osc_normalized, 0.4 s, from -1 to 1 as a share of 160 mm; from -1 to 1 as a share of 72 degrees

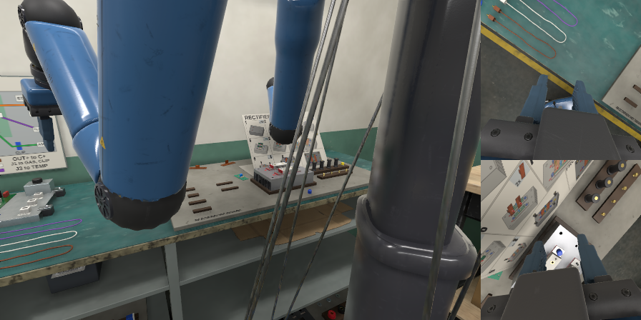R 165 -654 191, -24 -17 -96, -96 -9 26, 46. L 510 59 289, 40 -14 -91, -34 -94 0, 38. Base. Camera 0 375 386, 34 -90 -28, -94 -35 -1

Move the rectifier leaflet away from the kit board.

[0.148, -0.315, 0.326, 0.101, 0.243, 0.450, 0.01, 0.000, 0.000, 0.000, 0.000, 0.000, 0.000, 0.20, 0.000, 0.000, 0.000]
